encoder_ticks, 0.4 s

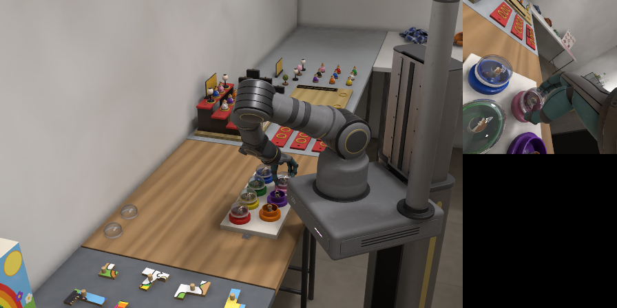R joints -4 59 -55 133 14 28 103, 106 -281 60, -11 -4 -99, -92 -36 12, 46, tips 13 10 105, 17 69 105, 3 69 105. Torso joints 552. Base. Camera 686 1103 936, -25 -85 -46, -95 30 -3
2002,2718,1417,3567,2203,2367,3214,46,13,10,105,17,69,105,3,69,105,552,0,0,2048

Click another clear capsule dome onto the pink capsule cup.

2085,2649,1439,3587,2210,2308,3148,31,13,25,103,18,59,104,3,64,104,552,0,0,2048
